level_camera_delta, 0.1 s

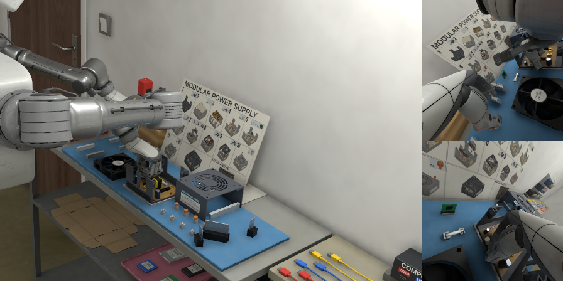R -129 898 1674, 0 100 -1, 97 0 -23, 0, tips 19 44 122, 20 57 122, 7 48 68, -11 47 60. L -236 812 1851, 0 100 0, -100 0 -6, 44, tips 14 -21 134, 25 -81 135, 7 -81 136, -11 -43 71. Base. Camera 922, 4 41 91, 100 -9 0

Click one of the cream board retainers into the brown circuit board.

R501500502500500500501t500502499i500498499m500500500r500500500 L500501500500500500501t500500500i500499500m500500500r500500499 B500500500
